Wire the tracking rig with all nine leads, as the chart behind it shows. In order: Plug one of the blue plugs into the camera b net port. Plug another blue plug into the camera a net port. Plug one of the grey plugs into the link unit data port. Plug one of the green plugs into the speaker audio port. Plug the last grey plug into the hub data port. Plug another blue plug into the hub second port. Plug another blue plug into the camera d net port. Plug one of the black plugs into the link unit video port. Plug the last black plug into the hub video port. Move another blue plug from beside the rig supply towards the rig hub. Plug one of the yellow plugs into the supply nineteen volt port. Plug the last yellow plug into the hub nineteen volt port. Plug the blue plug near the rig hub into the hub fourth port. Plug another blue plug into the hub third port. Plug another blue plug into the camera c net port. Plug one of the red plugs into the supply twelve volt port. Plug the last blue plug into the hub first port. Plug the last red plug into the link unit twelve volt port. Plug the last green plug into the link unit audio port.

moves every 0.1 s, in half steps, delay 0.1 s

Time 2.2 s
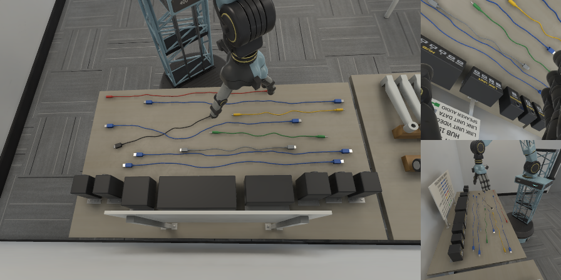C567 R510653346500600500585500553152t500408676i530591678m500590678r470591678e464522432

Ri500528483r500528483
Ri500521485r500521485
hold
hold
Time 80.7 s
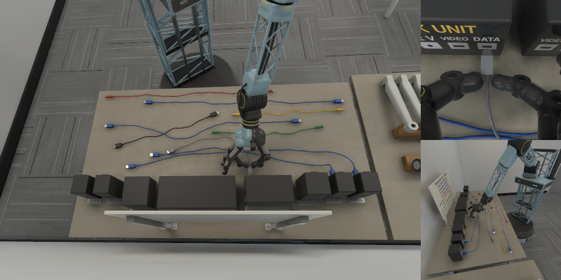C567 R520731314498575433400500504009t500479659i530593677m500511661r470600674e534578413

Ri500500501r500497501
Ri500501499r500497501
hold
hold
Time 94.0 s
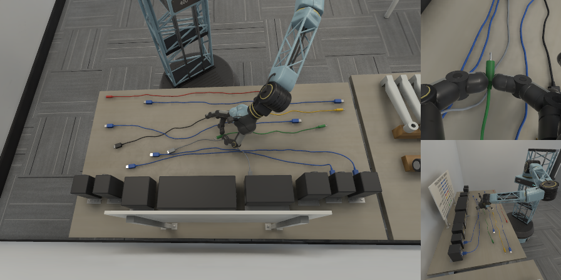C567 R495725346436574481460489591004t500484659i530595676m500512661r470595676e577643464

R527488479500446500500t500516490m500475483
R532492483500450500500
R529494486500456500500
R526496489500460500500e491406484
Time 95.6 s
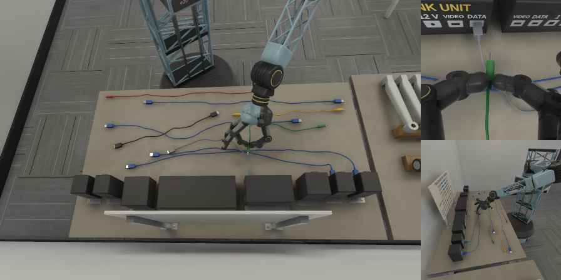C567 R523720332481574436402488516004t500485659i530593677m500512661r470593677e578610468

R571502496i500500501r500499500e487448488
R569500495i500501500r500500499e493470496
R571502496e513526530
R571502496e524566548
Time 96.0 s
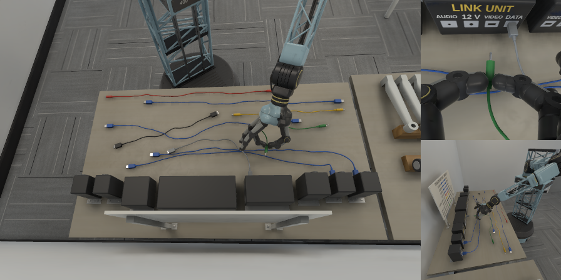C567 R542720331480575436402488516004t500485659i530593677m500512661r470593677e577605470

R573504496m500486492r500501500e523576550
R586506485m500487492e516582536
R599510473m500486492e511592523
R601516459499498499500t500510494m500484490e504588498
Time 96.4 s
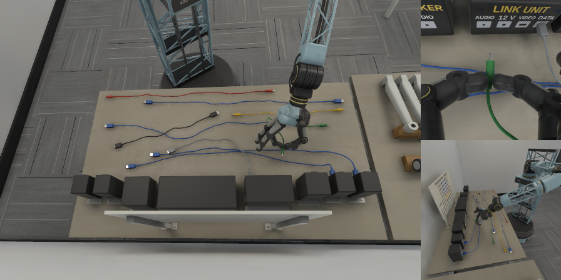C567 R559721329480575437402487516004t500485659i530594677m500512661r470594676e581624478

R592520451t500508495m500486492
R564532450t500510494m500484490
R540536455t500511493m500482488
R518534468t500513491m500479486
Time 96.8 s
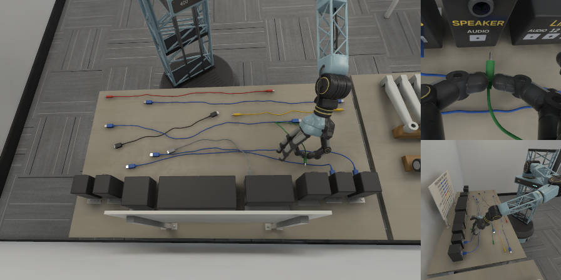C567 R576726320480574436402487516004t500485659i530594677m500512661r470594677e580636473

R504522477t500514491m500477485
R498510485m500478485
R495504488t500510493i500498501m500483489r500498501
R498500493t500507495m500487492
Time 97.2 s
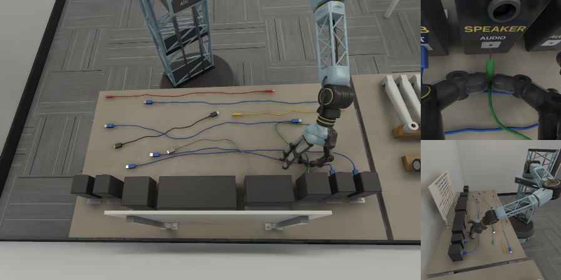C567 R578731315481574436402488515004t500485659i530594677m500512661r470594677e578641468

Ri500499500r500499500
Ri500501499
Rt500508495r500501499
hold
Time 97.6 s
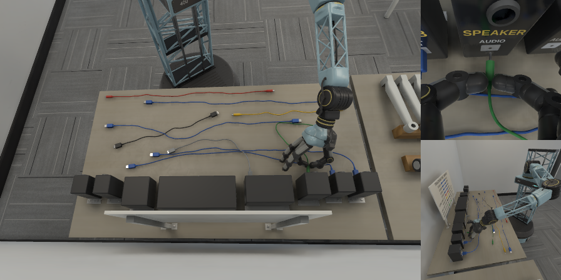C567 R578731314481574436402488515004t500484659i530593677m500511661r470592677e578641467

R500500497501502501500
R500500494503504500500
R500502492
R500500492
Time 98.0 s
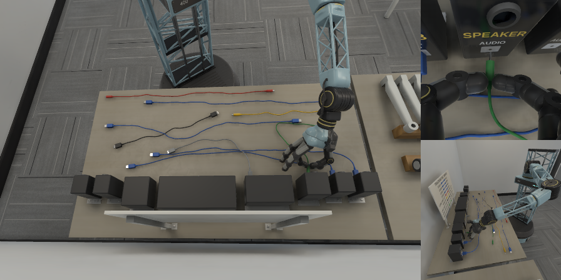C567 R578731313480575437402488517004t500484659i530593676m500511661r470593676e578642465

R500500494
R498500496
R498502496
R498502496
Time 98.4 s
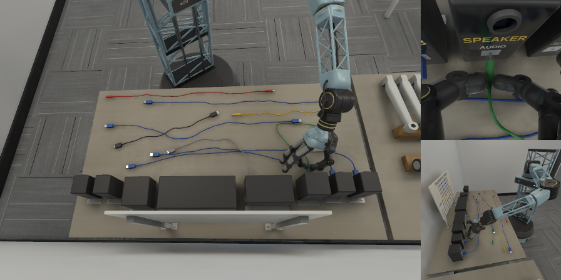C567 R578732312480575437402488517004t500484659i530593676m500511661r470593676e577642464

R496500496
R494498495i500501500m500486492r500501500
R492498491t500510494m500484490
R492498488t500511493m500482488
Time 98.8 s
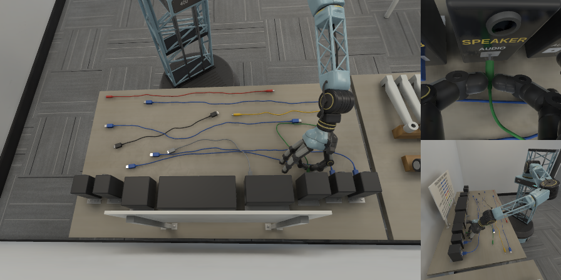C567 R578731311480575437402488516004t500484658i530594676m500512661r470594676e577642463

R493498483t500513492m500479486
R495500482t500514491m500477484
R495500482t500515490m500475482
R495500482
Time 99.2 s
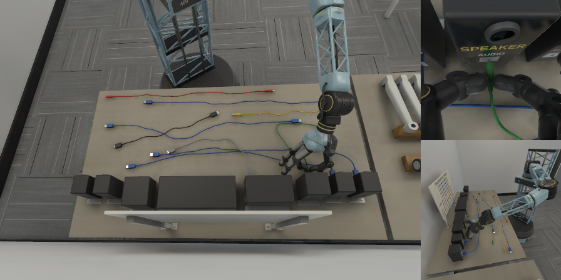C567 R577731309480575437402488516004t500485658i530595676m500512661r470594676e577642462

R495500482t500515491
R496500483
R497500492
R496500502e500510506
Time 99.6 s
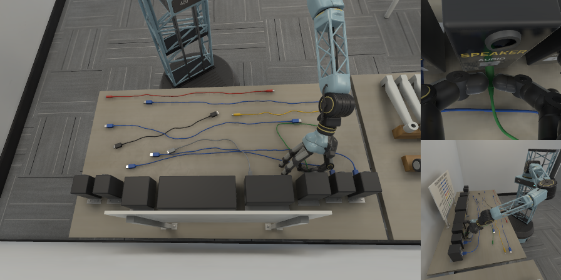C567 R577731308480575437402488517004t500485658i530595676m500512661r470594676e576642460

R497500503e500508506
Re500502500
R499500501
hold
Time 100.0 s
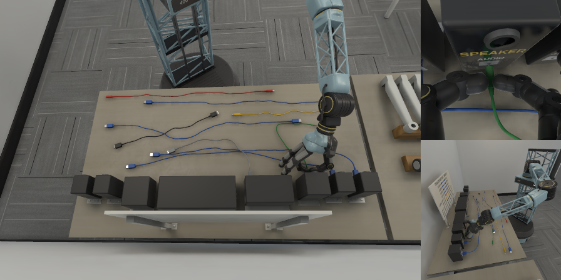C567 R577731308480575437402488517004t500485658i530595676m500512662r470594676e576643461

Rt500511494m500480486
Rt500504498m500492496
Rt500499500m500501500
hold
Rt500499500
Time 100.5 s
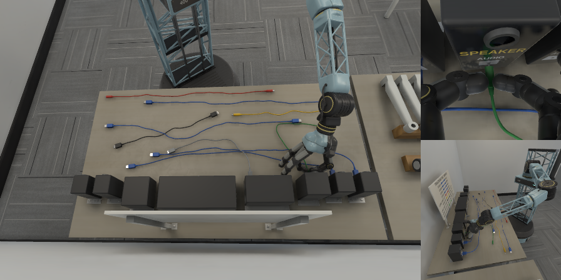C567 R577731309480575437402488517005t500484658i530595676m500513662r470594676e576643461

Rt500498500m500502500
Rt500496500m500504500
Rt500494500i500510495m500508499r500510495
R497500497t500496500i500519490m500505499r500517491
Ri500520488r500517490
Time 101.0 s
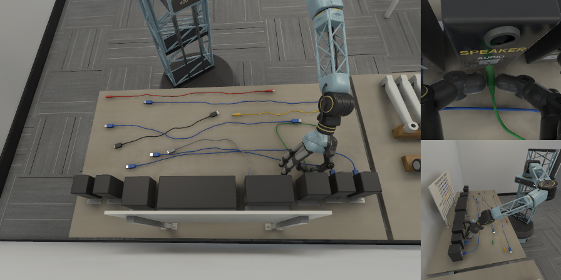C567 R577731309480575437402488517014t500480658i530600674m500518661r470599674e576643461

R499500501499498501500i500515489m500500499r500516489
R498502511499494507500i500510492r500514489
R498506520498490511500i500509492r500511492
R498508514499492507500i500507495r500507495
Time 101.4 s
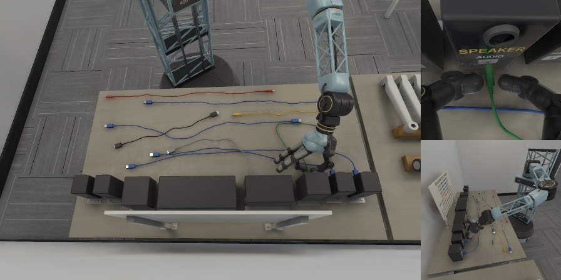C567 R576732309480574436402486514017t500479658i530617663m500519660r470617663e576644462

R499510504r500503497
R499506499500500500500
Rr500501499
Rr500503497
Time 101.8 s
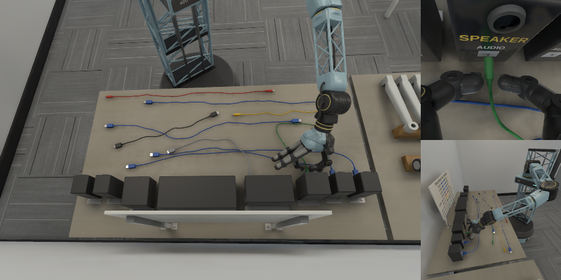C567 R576733311480573435402483511017t500479658i530625657m500519660r470622660e577645464

R499500499t500502500m500498500
Rt500505500m500495500
hold
Rt500504500m500495500
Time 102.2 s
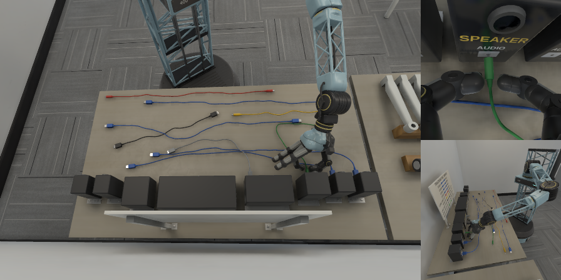C567 R576733311480573435402483511014t500480658i530624657m500517660r470620661e577645464

Rt500504500m500495500
Rm500495500
Rt500501499m500496498
Rt500505496i500497503m500489493r500501499
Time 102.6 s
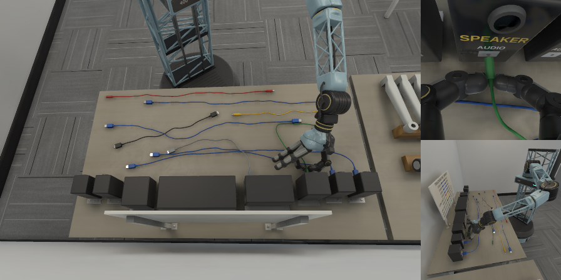C567 R576733311480573435402483511005t500484659i530624657m500513661r470620661e577645465

Rt500510493i500493506m500482488r500497502
Rt500513492i500493506m500480487r500494505
Rt500514491i500492506m500479486r500494505
R499500499t500515491i500492506m500478486r500496503
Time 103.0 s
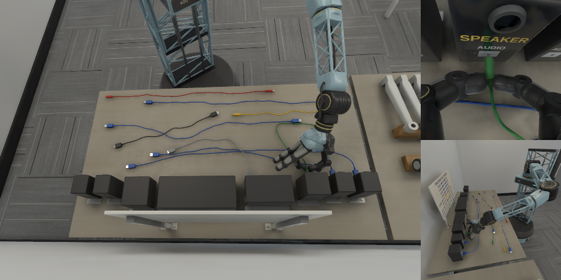C567 R576733311480573435402483511005t500484658i530619662m500512660r470614666e577645464

R498500496i500492506r500496503
R500500492t500516490i500492505m500477485
R498498487i500492505r500497502
R498498485
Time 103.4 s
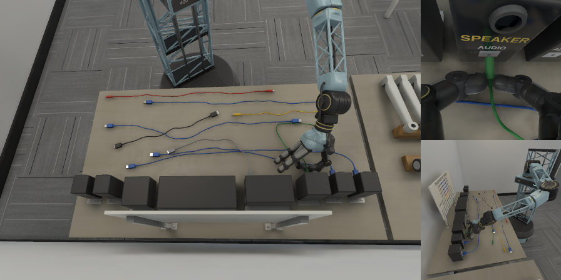C567 R577733311480573435402483511004t500484658i530610669m500512660r470610669e577645464

R498498482i500494503
R496500480
Ri500495502
R498500487t500515491i500495502m500476485
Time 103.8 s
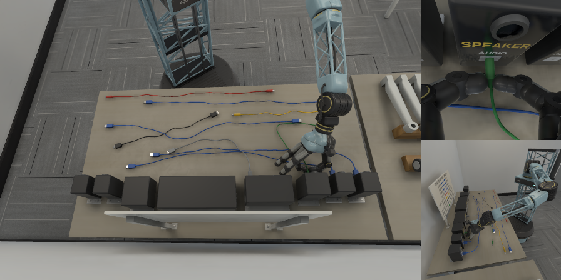C567 R577733309480573435402482511004t500484658i530602673m500512660r470608670e576645463

R498502487i500495502
R498502493
R499500499
R497500500
hold
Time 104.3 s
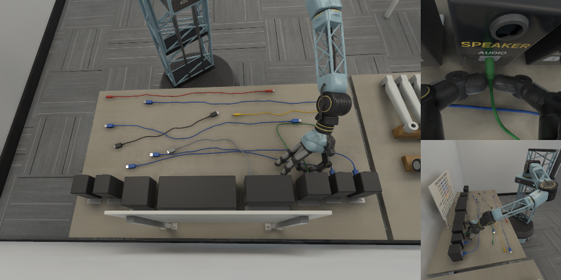C567 R577733309480573435402483511004t500484658i530597675m500512660r470608670e576645463

R499502499
hold
Rt500512493i500498501m500482489
Rt500504498i500499500m500493497
Rt500499500i500501500m500500501
Ri500501500m500501500
Rt500499500
Rt500498500i500499500m500502500
Rt500496500m500504500
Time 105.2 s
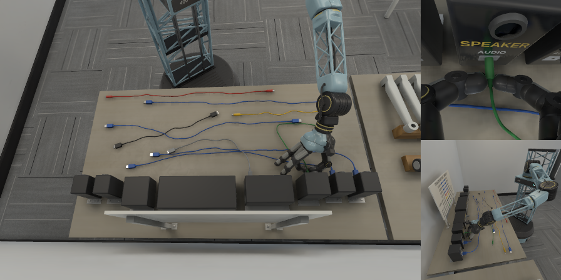C567 R576733310480573435402483511006t500483658i530598675m500513660r470608670e576645463

Rt500494500i500509495m500507500r500506496
Ri500513493r500509493
Rt500499500i500522487m500503500
R500496503i500518487r500508494
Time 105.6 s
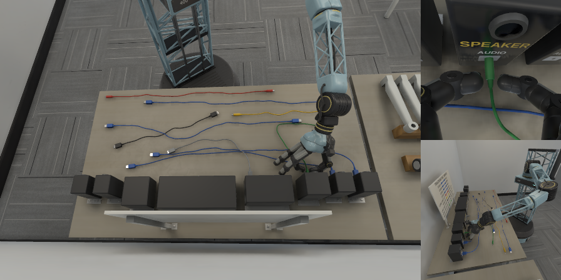C567 R576734309479573435402483511018t500478658i530607670m500519660r470613666e576645463

R501488517t500499500i500513490m500502500r500509492
R498476536r500508494
R479456551500508500500i500503497m500501500
R454440558500516500500i500505496e518466558
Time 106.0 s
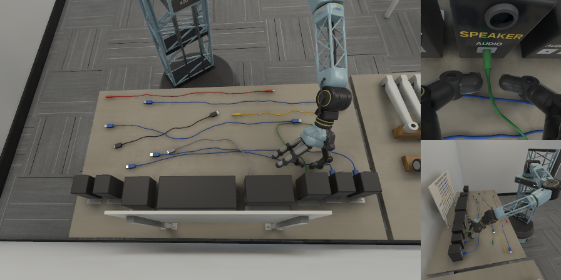C567 R576730315479573435402483512020t500478658i530620661m500520660r470623659e578642467

R419448546500522500500e511472545
R390464528500526500500r500501499e505482518
R376472516500530500500i500504496e502486504
R375474517499532499500e500492497
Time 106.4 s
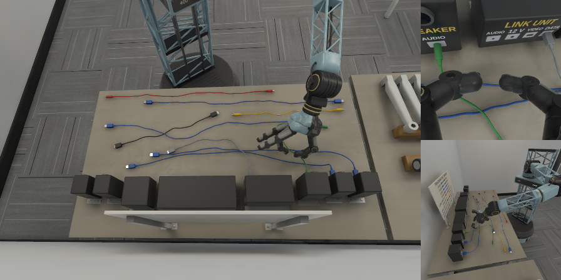C567 R556720323470573439405484528020t500477658i530622659m500520660r470624657e581634476

R378476520499534499500i500503497e498496490
R376490519500534500500i500503497e496512486
R375504517500534500500e495524479
R374510519500536500500e491528465
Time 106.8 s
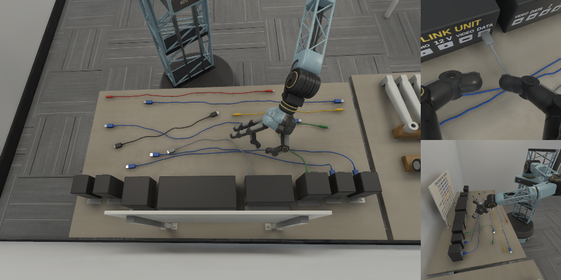C567 R530717328457574447414486550020t500477658i530621660m500520660r470625657e580633474

R374512519499536499500e489528461
R376512519499536499500i500503497
R376512519500534500500
R376514519499534501500
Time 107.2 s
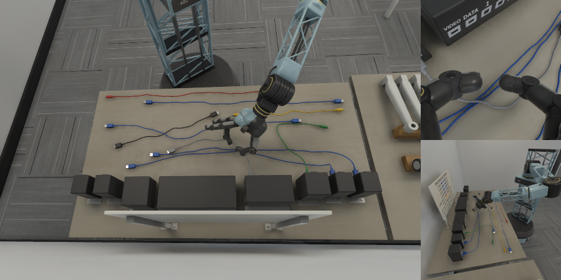C567 R502719332446574459430488571020t500477658i530620661m500520660r470625657e578637466

R376514519497534500500i500503497e480528447
R378514520499532499500e475528441
R378518520500530500500i500503497
R376524519499528501500i500503497
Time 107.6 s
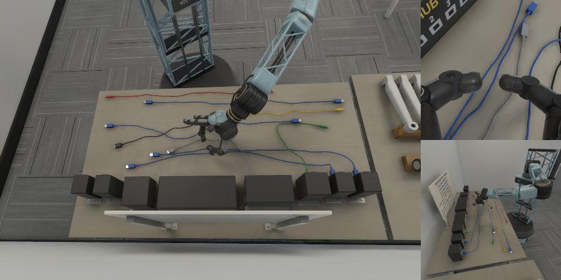C567 R475723336438574473450490586020t500477658i530619662m500520660r470625657e574642454

R388522518497522500500i500506494
R403520516499518499500e470512444
R430514513500512500500
R456508507500506500500
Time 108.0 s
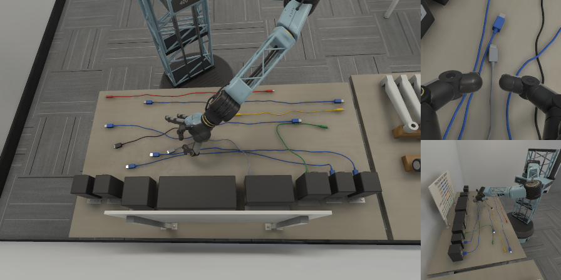C567 R450728340435574483465491593020t500477658i530619662m500520660r470625657e566646438

R480502504
R496500502500502500500
R500500500
hold
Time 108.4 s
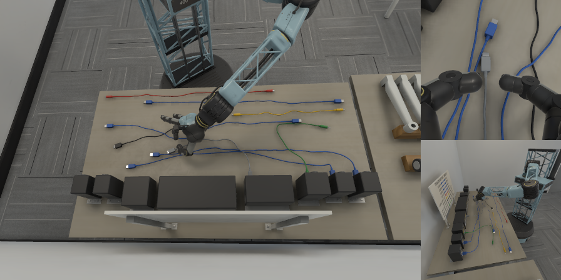C567 R447728341435574484466491594020t500477658i530619662m500520660r470625657e565646436

hold
hold
R496508499
R491518495500502500500
R485530492499504501500
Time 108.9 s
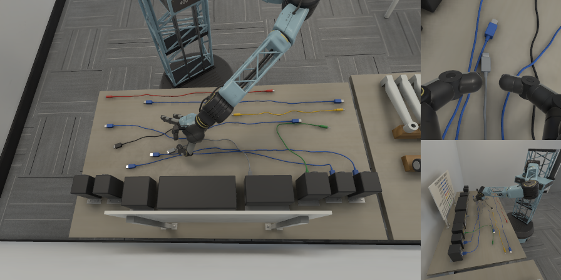C567 R447730340435574484467491594020t500477658i530619662m500520660r470625657e564647435

R481540491499506501500
R485540492e485538490
R491536495500502500500
R497526497
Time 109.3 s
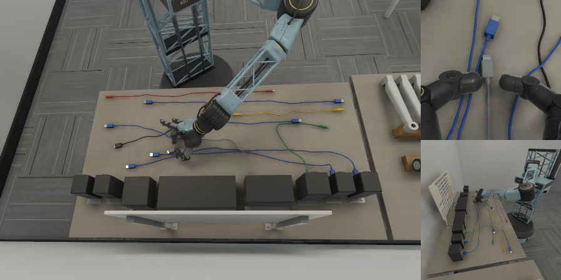C567 R444737339433573486470491595020t500477658i530619662m500520660r470625657e562653433

R497516500
hold
hold
Rt500501501m500498500
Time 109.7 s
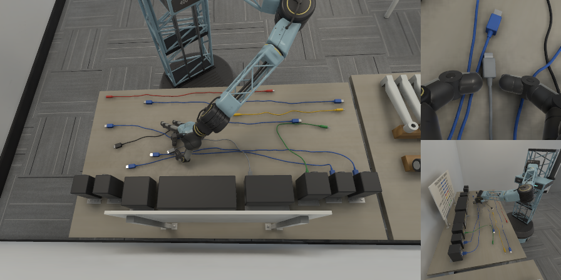C567 R443740338433573486470491595020t500477657i530619662m500520660r470625656e561655433

Rt500504501m500495500
Rm500495500
Rt500499500m500495500
Rt500498500m500495500
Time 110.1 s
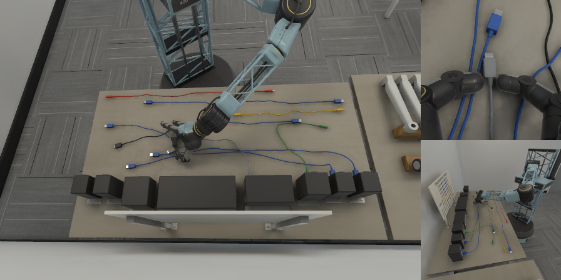C567 R443740338434573486470491595013t500480658i530619662m500516660r470625656e561655432

Rm500495500
Rm500495500
Rm500495500
Rt500502500m500496498r500499501
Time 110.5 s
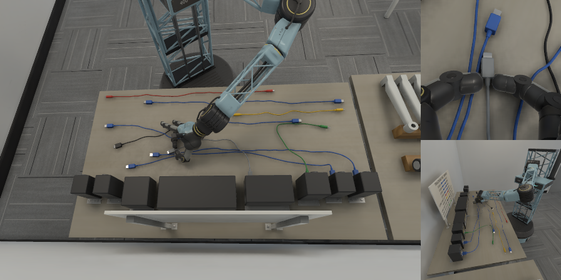C567 R443740339433573486470491595010t500478657i530619662m500511661r470625656e561655432

Rt500509497i500503498m500487492r500494505
Rt500515494i500499501m500479486r500493506
Rt500517492i500495504m500476483r500493506
Ri500491506m500475483r500493506
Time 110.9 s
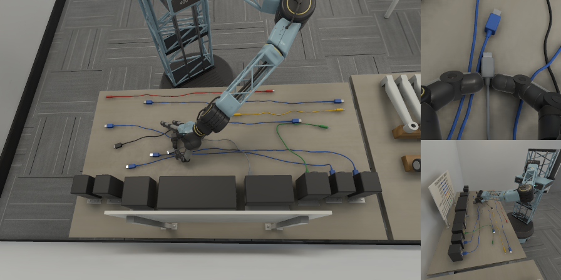C567 R443740339433573486470491595009t500479658i530619662m500511661r470624658e561655432

Rt500517491i500492506r500492506
Ri500493505m500474482
Ri500492505r500492506
Ri500494504
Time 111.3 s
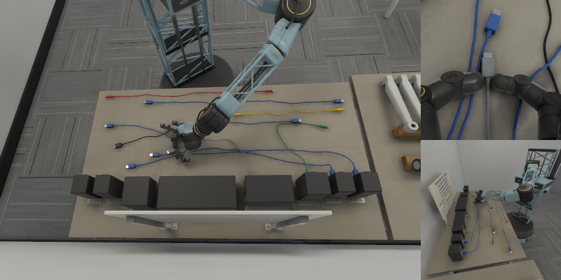C567 R443740339433573487470490595009t500479658i530610669m500511661r470621659e561655432

hold
Rt500517491i500496502r500492506
Ri500498501
hold
R500504500i500498501
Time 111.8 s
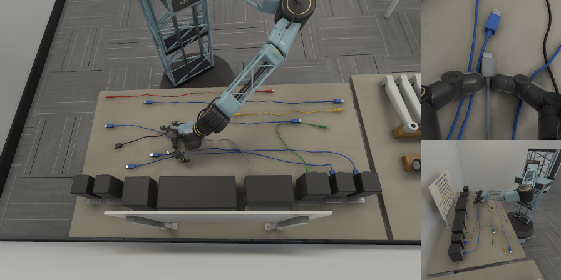C567 R443740339433573487470490595009t500479658i530603673m500511661r470621660e561655432

R500498500
R503490500
R510482498t500518490i500498501r500492506
R517476499i500498501m500474482r500492505
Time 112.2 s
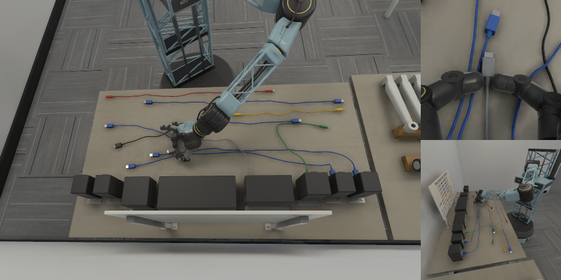C567 R444738339434574487470490595009t500479659i530601674m500511661r470615664e561654432

R520476499t500516491i500498501m500476484r500492505
R520480499t500513493i500497501m500481488r500492505
R513488501t500509495i500496501m500486492r500492505
Ri500497501r500492504
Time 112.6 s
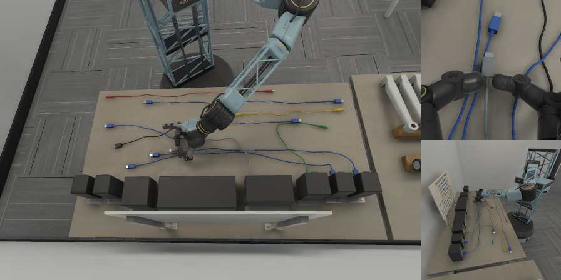C567 R448734338434573486470491595008t500479660i530598675m500511661r470606670e563651435

Rt500510494i500497501r500492504
R501500499r500493503
hold
R510494495500494500500r500496502
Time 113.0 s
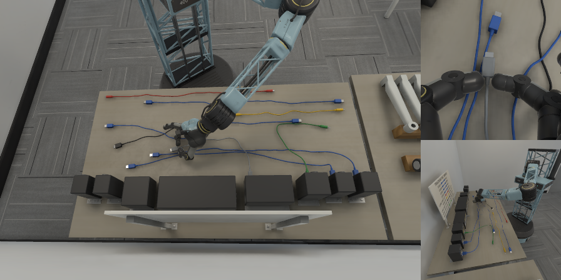C567 R448733338433573486470491595008t500479660i530594676m500511661r470596675e563651435

R521486492500486500500
R536476487499472499500e521460524
R544472483497462497500e526438528
R543476485496462499500m500485491e521424521
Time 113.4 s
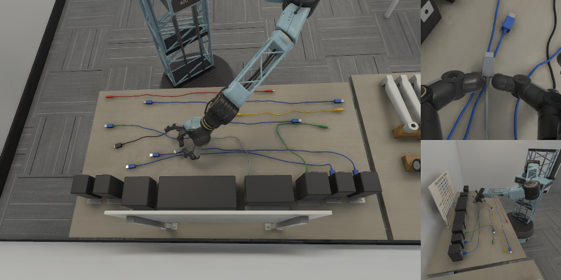C567 R454730336437574476456492589008t500479660i530594676m500511661r470594676e566646438

R535482488496464499500t500512493m500483490r500501500e512424511
R532488491497466497500t500514492m500479487e507424504
R532490494497470497500t500516490m500477485e509456511
R531494495499470499500t500517489m500475483
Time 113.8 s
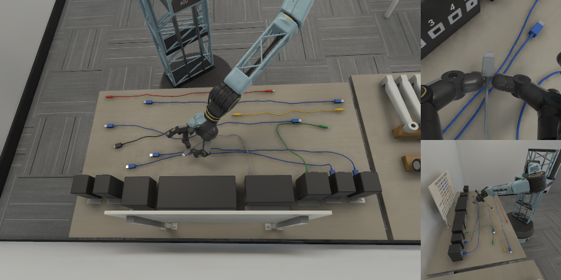C567 R462726333447574458433495574008t500479660i530594676m500511661r470595676e569630441

R531496495499470499500r500499501
R532496494497468497500e518578549
R541498491497460497500t500518489m500474482e516612557
R547498486496454496500e507604546
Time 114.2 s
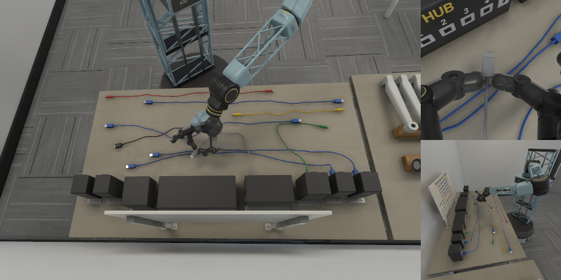C567 R470725332459574446418496557008t500479660i530594676m500511661r470595677e572635448

R548498476497450495500e497582524
R549498469497446495500
R553500464497446495500
R552504463497450495500
